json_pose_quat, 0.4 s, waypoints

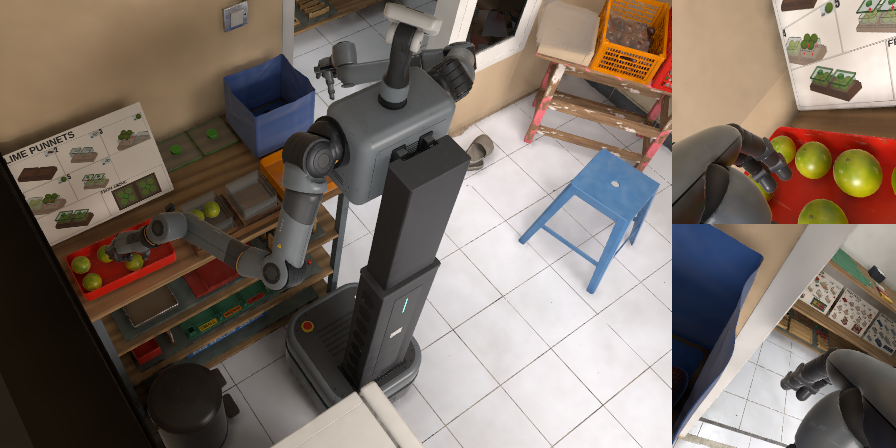R 573 -206 138, -8 3 -100, 96 -28 -9, 96, tips 17 -13 122, 29 104 124, 6 107 125, -13 40 67. L 336 624 83, 9 10 -99, -55 -82 -13, 60, tips 17 -9 124, 27 -85 125, 6 -85 125, -13 -40 66. Base. Camera -754 814 1726, 43 -37 -82, -57 -82 7
{"right": {"position": [0.573, -0.206, 0.138], "rotation": [0.036, -0.799, -0.600, 0.026], "gripper": 0.096, "thumb": [0.017, -0.013, 0.122], "index": [0.029, 0.104, 0.124], "middle": [0.006, 0.107, 0.125], "ring": [-0.013, 0.040, 0.067]}, "left": {"position": [0.336, 0.624, 0.083], "rotation": [0.061, -0.954, 0.291, -0.027], "gripper": 0.060, "thumb": [0.017, -0.009, 0.124], "index": [0.027, -0.085, 0.125], "middle": [0.006, -0.085, 0.125], "ring": [-0.013, -0.040, 0.066]}, "base": [0.000, 0.000, 0.000]}

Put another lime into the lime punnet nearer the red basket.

{"right": {"position": [0.574, -0.206, 0.138], "thumb": [0.017, -0.012, 0.122], "index": [0.029, 0.106, 0.124], "middle": [0.006, 0.106, 0.125]}, "left": {"position": [0.346, 0.621, 0.032], "rotation": [0.062, -0.954, 0.291, -0.027], "thumb": [0.017, -0.008, 0.124]}}
